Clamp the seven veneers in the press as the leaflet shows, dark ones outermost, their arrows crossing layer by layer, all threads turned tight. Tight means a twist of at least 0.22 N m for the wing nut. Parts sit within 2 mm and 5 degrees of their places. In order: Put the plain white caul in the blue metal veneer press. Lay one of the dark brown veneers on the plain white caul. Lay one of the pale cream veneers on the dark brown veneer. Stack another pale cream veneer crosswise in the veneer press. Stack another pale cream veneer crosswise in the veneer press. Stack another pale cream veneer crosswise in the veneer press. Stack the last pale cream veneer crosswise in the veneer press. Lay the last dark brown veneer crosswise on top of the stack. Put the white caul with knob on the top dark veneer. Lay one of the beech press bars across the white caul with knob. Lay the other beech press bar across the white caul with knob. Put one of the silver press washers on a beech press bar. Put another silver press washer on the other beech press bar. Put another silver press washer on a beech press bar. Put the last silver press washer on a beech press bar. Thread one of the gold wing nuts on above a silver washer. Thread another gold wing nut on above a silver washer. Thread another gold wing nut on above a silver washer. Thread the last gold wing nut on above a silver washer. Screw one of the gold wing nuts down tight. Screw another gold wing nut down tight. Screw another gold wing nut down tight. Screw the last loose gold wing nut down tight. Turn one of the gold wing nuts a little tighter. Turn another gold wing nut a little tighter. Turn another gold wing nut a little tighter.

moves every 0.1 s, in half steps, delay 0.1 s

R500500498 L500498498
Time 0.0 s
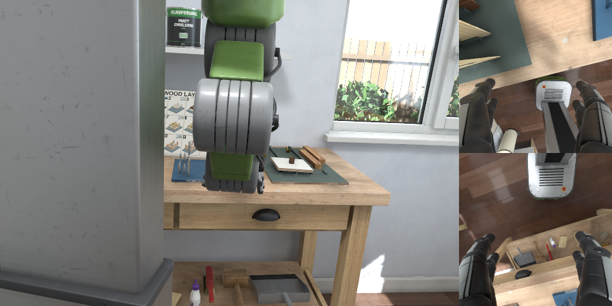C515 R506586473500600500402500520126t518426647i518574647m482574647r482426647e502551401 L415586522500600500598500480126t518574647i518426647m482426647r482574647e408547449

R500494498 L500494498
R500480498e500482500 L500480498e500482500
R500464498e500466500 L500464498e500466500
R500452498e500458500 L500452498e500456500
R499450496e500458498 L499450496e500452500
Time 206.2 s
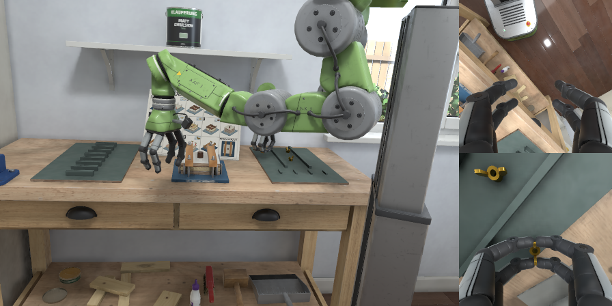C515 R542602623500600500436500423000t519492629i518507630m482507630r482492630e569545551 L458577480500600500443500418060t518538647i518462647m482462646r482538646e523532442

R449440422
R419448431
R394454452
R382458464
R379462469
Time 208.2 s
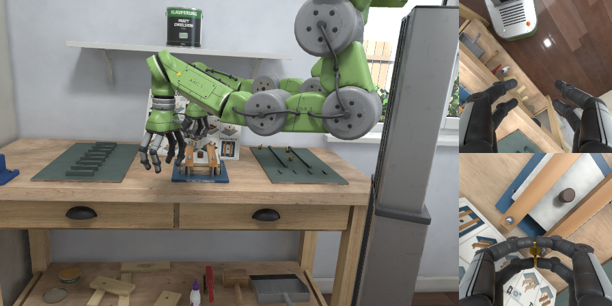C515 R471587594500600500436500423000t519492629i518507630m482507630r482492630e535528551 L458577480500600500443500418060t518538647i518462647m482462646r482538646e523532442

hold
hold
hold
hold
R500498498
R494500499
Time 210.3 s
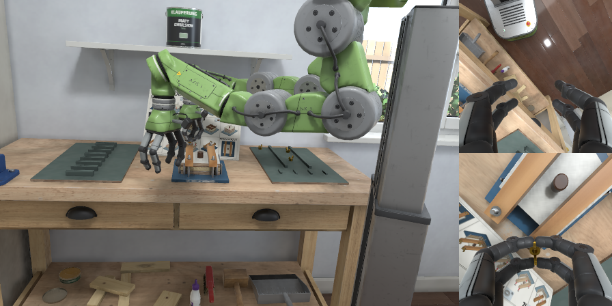C515 R465589593500600500436500423000t519492629i518507630m482507630r482492630e531527552 L458577480500600501443500418060t518538647i518462647m482462646r482538646e523532442

R502502498500556500500
R502500498500592500500
R502500498500604500500
R502500498500604500500
R502500498500606500500
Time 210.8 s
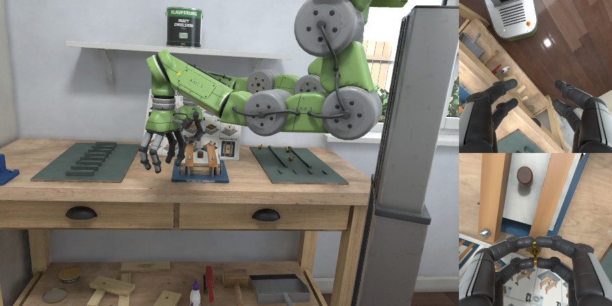C515 R465590594500600500402500481000t519492629i518507630m482507630r482492630e531524552 L458577480500600501443500418060t518538647i518462647m482462646r482538646e523532442

R502500498500590500500
R501500496500548500500
Ri500473475
hold
hold
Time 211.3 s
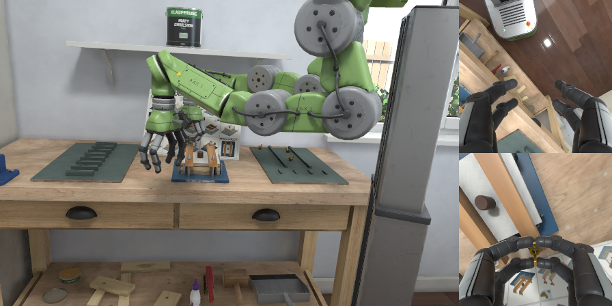C515 R465590594500600500405500533000t519492629i518507630m482507630r482492630e531522552 L458577480500600500443500418060t518538647i518462647m482462646r482538646e523532442

R502498498500500500500
hold
hold
hold
R502498498
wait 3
Rt500513491i500477480m500478484r500524482
R502494498t500505497i500490494m500490495r500511495
R504466499t500499500i500500501m500500501r500501500
R516438501500496500500i500501500m500501500r500499500
R559436512500490502500t500498499i500502499m500501498r500498499
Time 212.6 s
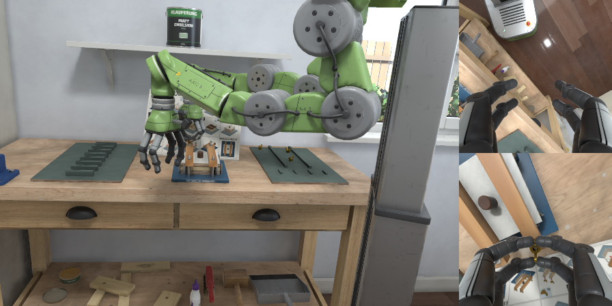C515 R465586594500600500405500532000t519491630i518507631m482507632r482492631e531521552 L458577480500600500443500418060t518538647i518462647m482462646r482538646e523532442

R607468519500486500500t500494500i500507499m500507499r500493499
R629488526500484498500t500489501i500512500m500512500r500488500
R631498527500482498500i500511500
R627504530500482498500
R627508530499482496500
